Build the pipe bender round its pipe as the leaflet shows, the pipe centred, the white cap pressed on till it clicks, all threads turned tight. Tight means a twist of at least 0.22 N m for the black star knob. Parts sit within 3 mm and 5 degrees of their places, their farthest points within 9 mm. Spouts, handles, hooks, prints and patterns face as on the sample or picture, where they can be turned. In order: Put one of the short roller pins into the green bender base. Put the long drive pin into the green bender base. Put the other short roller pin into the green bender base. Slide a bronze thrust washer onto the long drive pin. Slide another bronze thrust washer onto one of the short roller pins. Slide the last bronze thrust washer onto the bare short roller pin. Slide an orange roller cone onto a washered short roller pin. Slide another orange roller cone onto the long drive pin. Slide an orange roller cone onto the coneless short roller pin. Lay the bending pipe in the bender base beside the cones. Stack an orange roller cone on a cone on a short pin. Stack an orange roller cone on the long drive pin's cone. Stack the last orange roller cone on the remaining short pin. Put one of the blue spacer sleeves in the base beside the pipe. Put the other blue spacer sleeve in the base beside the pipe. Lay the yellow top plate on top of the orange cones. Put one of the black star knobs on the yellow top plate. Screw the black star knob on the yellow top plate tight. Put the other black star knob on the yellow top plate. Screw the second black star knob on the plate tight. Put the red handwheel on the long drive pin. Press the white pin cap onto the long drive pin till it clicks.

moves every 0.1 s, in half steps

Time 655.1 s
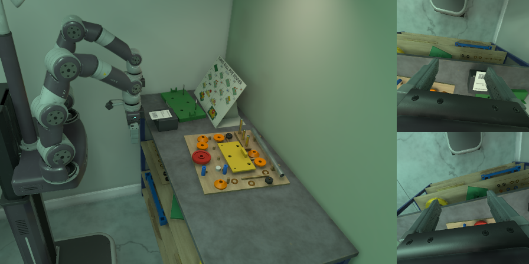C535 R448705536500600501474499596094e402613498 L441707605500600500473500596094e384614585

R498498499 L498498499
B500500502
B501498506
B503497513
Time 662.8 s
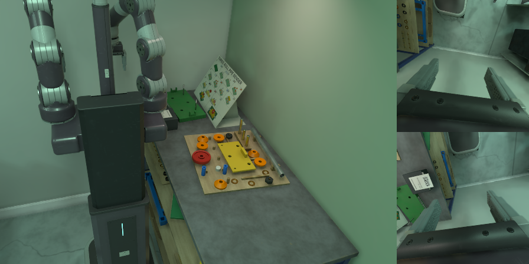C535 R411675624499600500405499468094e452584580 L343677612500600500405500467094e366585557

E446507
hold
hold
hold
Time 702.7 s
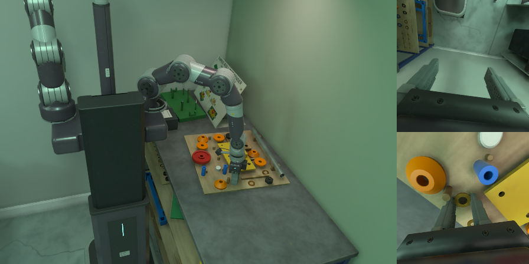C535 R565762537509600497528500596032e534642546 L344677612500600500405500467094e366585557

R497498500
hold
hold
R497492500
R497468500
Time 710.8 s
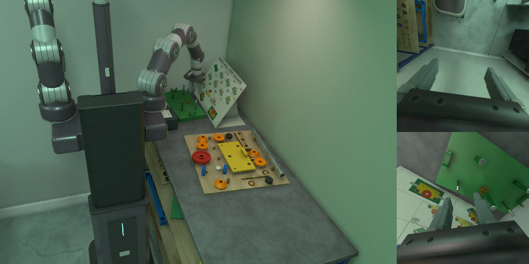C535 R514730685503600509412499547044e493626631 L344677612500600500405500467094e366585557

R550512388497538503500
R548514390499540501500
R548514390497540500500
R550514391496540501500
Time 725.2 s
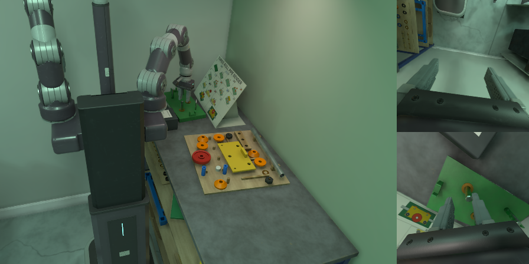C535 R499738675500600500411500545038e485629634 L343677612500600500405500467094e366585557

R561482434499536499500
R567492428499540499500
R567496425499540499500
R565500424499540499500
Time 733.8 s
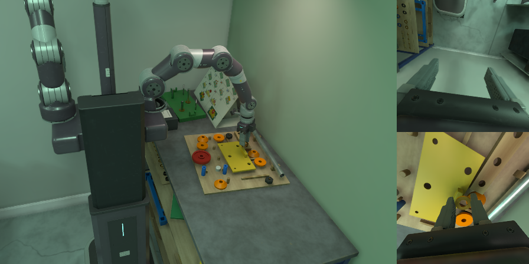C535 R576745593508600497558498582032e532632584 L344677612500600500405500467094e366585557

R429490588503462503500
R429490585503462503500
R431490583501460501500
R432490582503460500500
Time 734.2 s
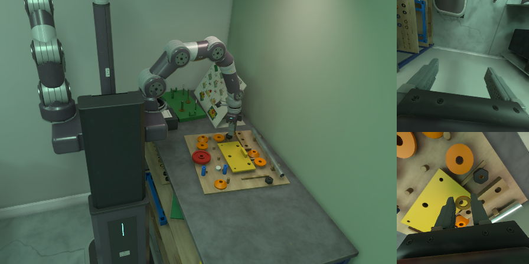C535 R564743608508600500537497593032e525627595 L344677612500600500405500467094e366585557

R433490581503460500500
R435490579501460501500
R433492578500460500500
R436490578500462500500
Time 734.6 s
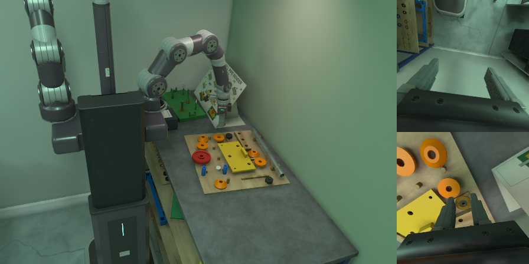C535 R549741627508600502506497600032e517624605 L344677612500600500405500467094e366585557

R435490576500460500500
R435490576501460501500
R433490578501460501500
R433490578500462500500
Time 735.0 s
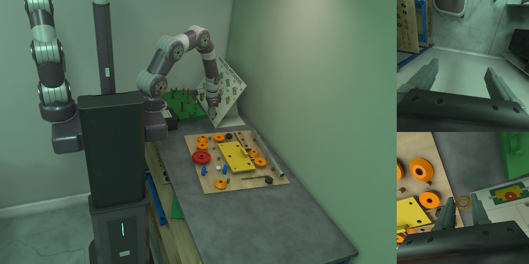C535 R537740641507600504481498598032e508623614 L344677612500600500405500467094e366585557

R433492578500460500500
R431492578501460499500
R431490581503460500500
R429488582501460501500
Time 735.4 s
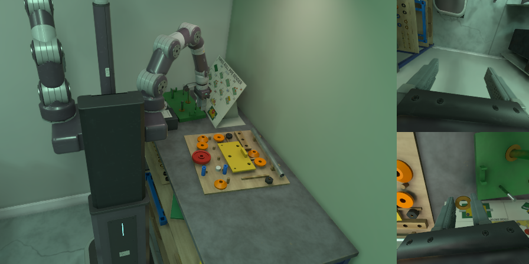C535 R523738657507600505455499589032e498624622 L344677612500600500405500467094e366585557

R428488583500462500500
R426490582501462499500
R425490583501462499500
R425490586501462499500
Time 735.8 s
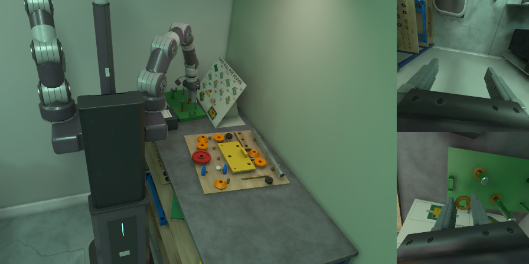C535 R506736676506600507429499571032e488626630 L344677612500600500405500467094e366585557

R425492586500464500500
R424496585500464500500
R425500583503466500500
R428506581503470500500
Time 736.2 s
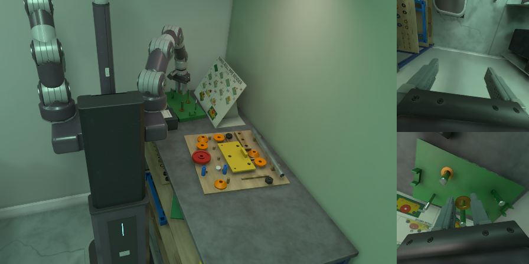C535 R491736694505600508414500551032e479634638 L344677612500600500405500467094e366585557

R441514565503476500500
R459518544501482499500
R479512521
hold
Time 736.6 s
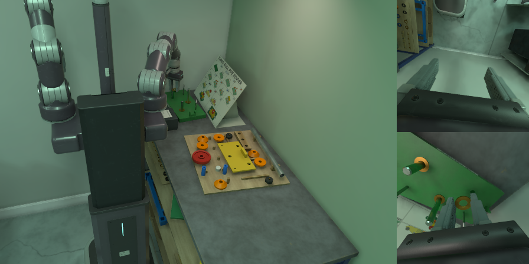C535 R482739704505600509408501539032e473642642 L344677612500600500405500467094e366585557

R499498499501500501500
hold
hold
hold
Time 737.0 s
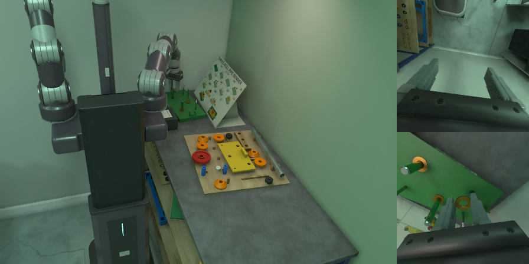C535 R482739704504599509408500539032e473643642 L344677612500600500405500467094e366585557

hold
R500498497
R500498494
hold
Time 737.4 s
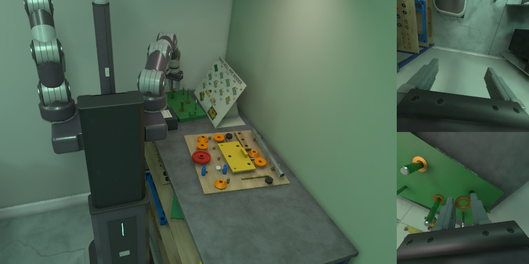C535 R482739704504599509408500539032e473643642 L344677612500600500405500467094e366585557

hold
hold
B504500500
B512501500
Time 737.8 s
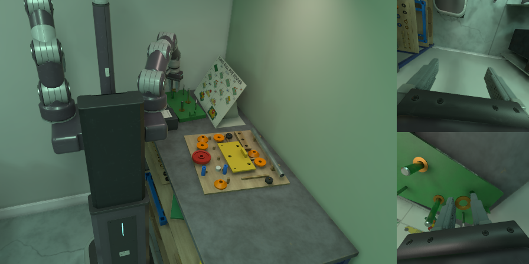C535 R482739704504599509408500539032e473643643 L344677612500600500405500467094e366585557

B521502500
B521502500
B513501500
hold
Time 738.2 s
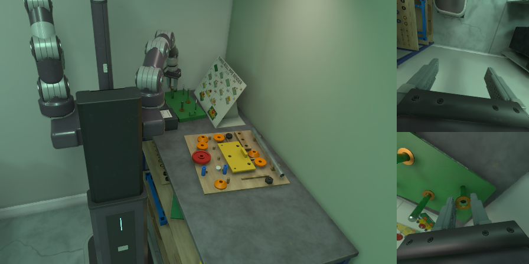C535 R478740713504600509408501539032e470643649 L340678621500600500405500467094e363585564

hold
R507488484
hold
hold
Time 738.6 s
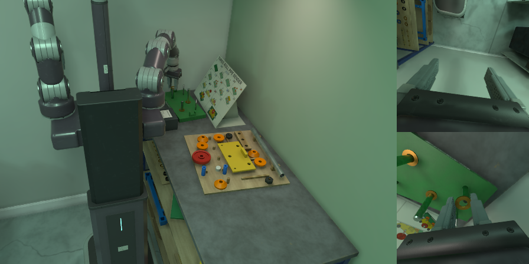C535 R479738710504599510408500539032e471642649 L341677618500600501405500467094e364585563

hold
hold
hold
hold
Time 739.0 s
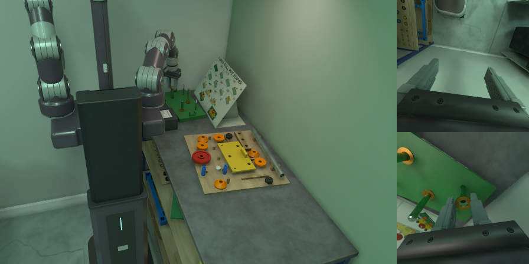C535 R479739712504600509408500539032e470642649 L340677620500600500405500467094e363585564

hold
R500506500
R500514503501500501500
R500518500
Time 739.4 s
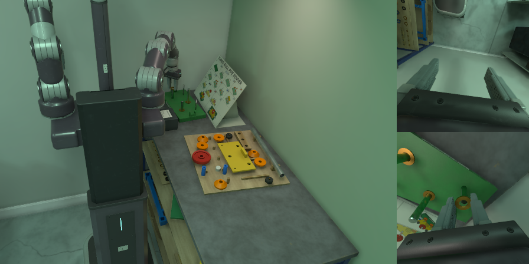C535 R479740711504599509408500539032e471644650 L341677619500600500405500467094e363585564

R500518497
R500530497
R500544497
R499556496
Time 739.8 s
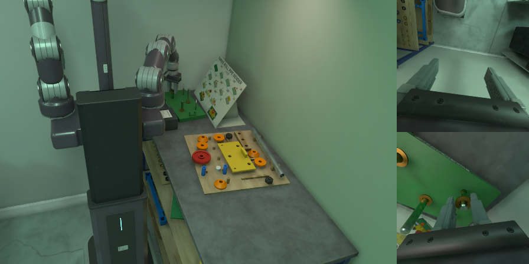C535 R479747711503599510408499539032e471649650 L341677619500600500405500467094e363585563

R499556499
R500542497
R500524497
R499508496
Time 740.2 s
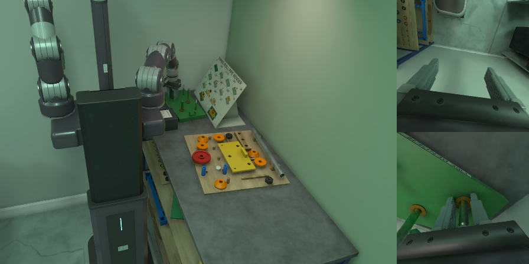C535 R479756712503599510408499539032e471657651 L341677619500600500405500467094e363585564

hold
hold
hold
R500498494500500500510
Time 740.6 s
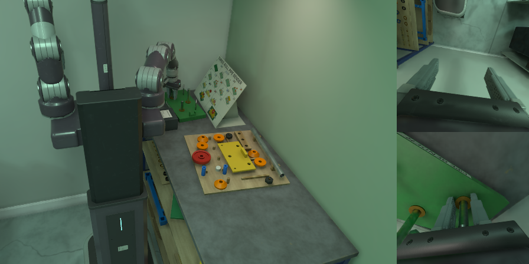C535 R479757712503599510408499539032e471658651 L341677619500600500405500467094e363585564

R500498494500500500509
hold
hold
R500482500
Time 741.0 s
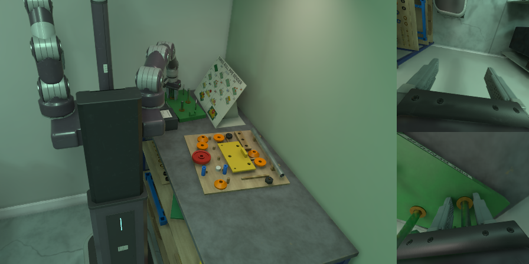C535 R479757711503599510408499539041e471657651 L341677619500600500405500467094e363585564

R500454500
R499424499500500500523
R500404497
R513410484500506500500
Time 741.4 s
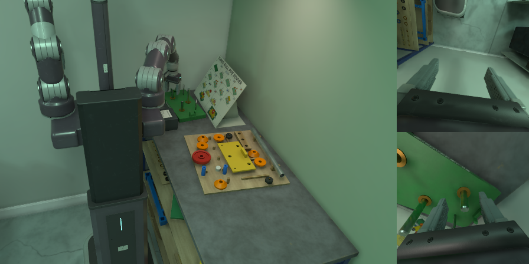C535 R479744712503599510408499539064e471646650 L341677619500600500405500467094e363585564

R533428465500518500500
R552452445499528501500
R567468431499534501500
R574480424499538501500
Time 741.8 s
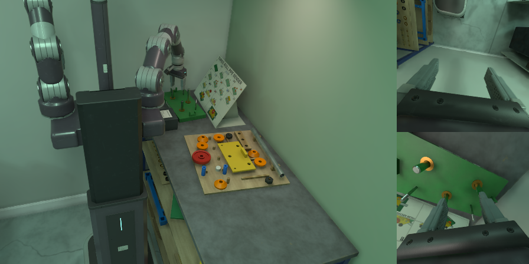C535 R489733702504599510416498554064e476632644 L340677619500600500405500467094e363585564

R574490421497540500500
R571498424497540500500
R571502424499542501500
R569504425499540501500
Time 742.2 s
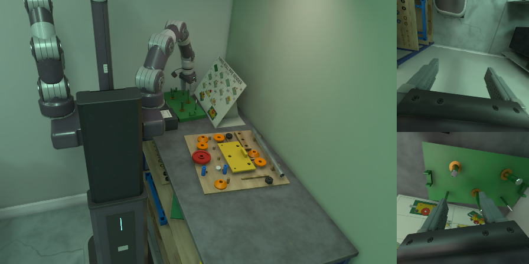C535 R504732687506600508435498576064e485625637 L341677619500600500405500467094e363585564

R567504425499540501500
R565504427499540501500
R564504431499540501500
R562506429497540500500
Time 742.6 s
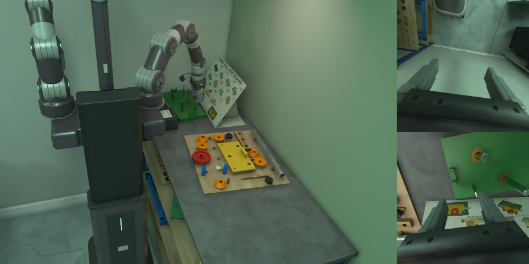C535 R516733674506600506456497590064e494623631 L341677619500600500405500467094e363585564

R561504431499540499500
R561504431500540500500
R561504431499540501500
R559504432500540500500
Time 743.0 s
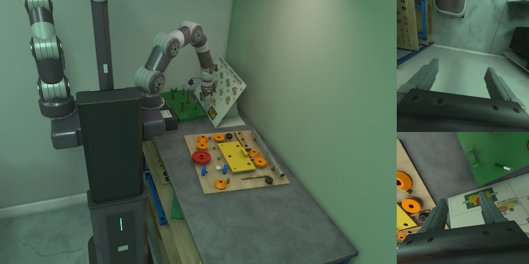C535 R530735660506600504484497599064e502623624 L341677619500600500405500467094e363585564

R558504434499540499500
R558504434499540499500
R559504432499540499500
R559504432500540500500
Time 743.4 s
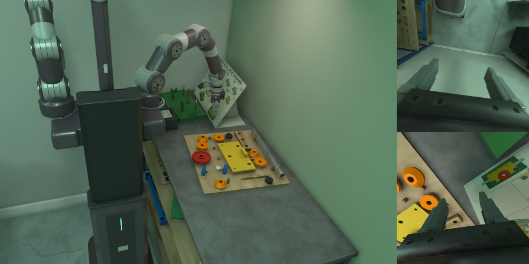C535 R544736645506600501516498599064e510624617 L341677619500600500405500467094e363585564

R558504434500540500500
R557504432497540500500
R557504432497540500500
R559504432499538499500
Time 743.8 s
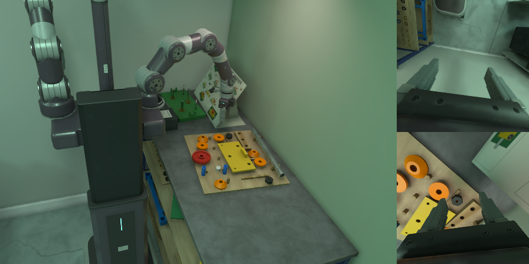C535 R555738633506600499541499591064e518626609 L341677619500600500405500467094e363585564

R558506431499538499500
R558506431499540499500
R559506429497540497500
R561506428497540497500
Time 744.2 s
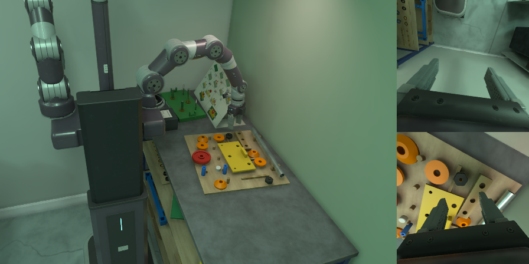C535 R569739617505600497567499574064e525630601 L341677619500600500405500467094e363585564

R561508428496540499500
R561512428496538499500
R561516425497538497500
R561524425497538497500
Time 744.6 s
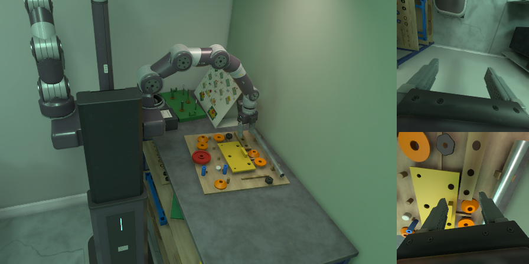C535 R582742602504600493586500552064e532637592 L341677619500600500405500467094e363585564

R561532428497538497500
R551540438497532497500
R535544456497522497500
R518536476497512497500
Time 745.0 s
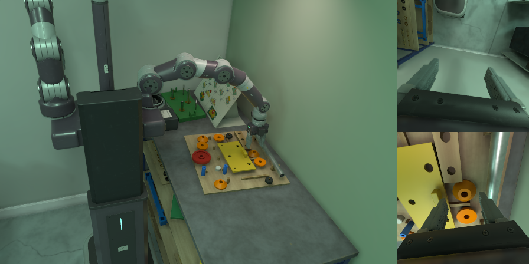C535 R593750589503600491595500531064e537651585 L341677619500600500405500467094e363585564

R506518492
hold
hold
R497498500500500500500
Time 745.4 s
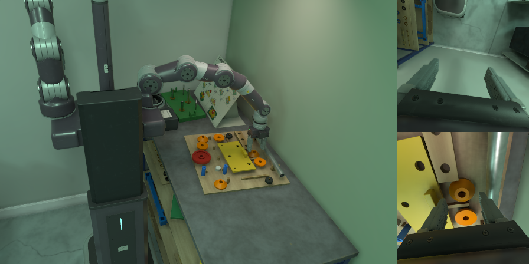C535 R594752588503599490596500529064e538654585 L341677619500600500405500467094e363585564

hold
hold
R497500503501500499500
R496504504 L497500500
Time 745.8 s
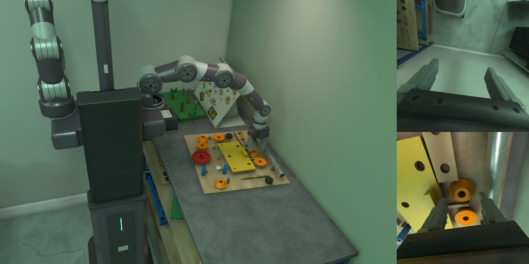C535 R594753588503600491596500529064e538654585 L341677619500600500405500467094e363585564

R496514504
R497524503
R497532500
R499534499
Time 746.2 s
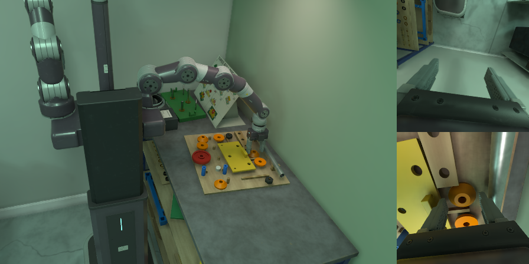C535 R594756589503600491596499529064e538658585 L341677619500600500405500467094e363585564

R497526500
R497514500
R497504500
R499500499
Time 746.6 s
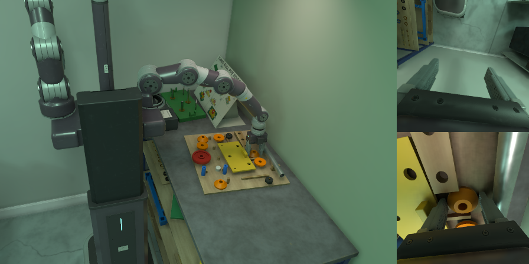C535 R594762589503600491596499529064e538662585 L341677619500600500405500467094e363585564

hold
R499498499501500499460
R497498500501500499460
R497498500500500500490
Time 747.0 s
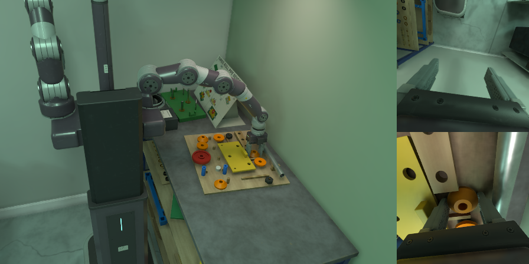C535 R594762589504600491596499529059e538661585 L341677619500600500405500467094e363585564

R497498500500500500490
R497498500500500500490
hold
R499494499
R499474499
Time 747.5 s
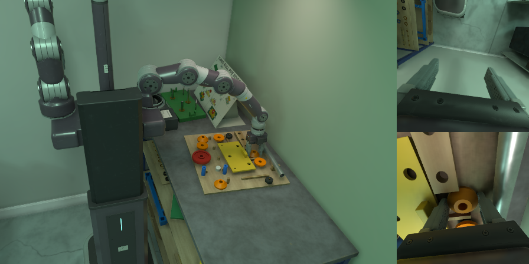C535 R594762589504600491596499529059e538661585 L341677619500600500405500467094e363585564

R497452500
R490436510500496500500
R480432523501490501500
R462438541501482501500
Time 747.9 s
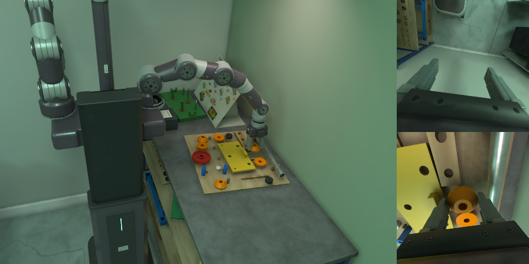C535 R593752590505600492595498531059e537650586 L341677619500600500405500467094e363585564

R448446561501474501500
R433458575503466503500
R429466582503462503500
R426476582503462503500
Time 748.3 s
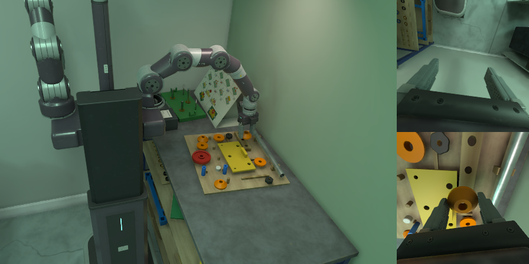C535 R580742605506600494585498552059e530636594 L341677619500600500405500467094e363585564

R426480582503462503500
R428486581503462503500
R428488581501460501500
R428488578501460501500
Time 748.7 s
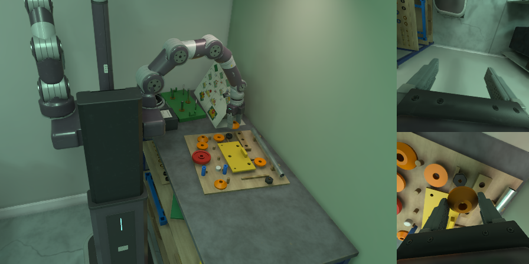C535 R565739622506600496568498573059e522629604 L341677619500600500405500467094e363585564

R429488576501460501500
R432490573501462501500
R431490575501460501500
R432490573501460501500
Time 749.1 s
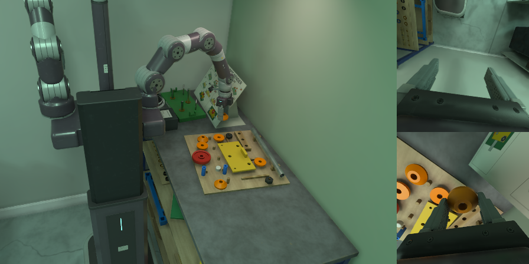C535 R551737637507600498545498589059e514625613 L341677619500600500405500467094e363585564

R432488573501460501500
R433488572501462501500
R433488572501462501500
R433490572500460500500
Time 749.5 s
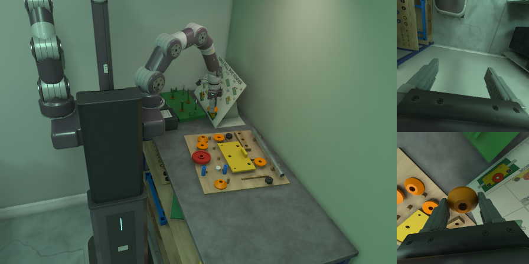C535 R539735651507600500522499597059e505623621 L341677619500600500405500467094e363585564

R432490573501460499500
R429490573501460499500
R429488573501462501500
R428488575501460501500
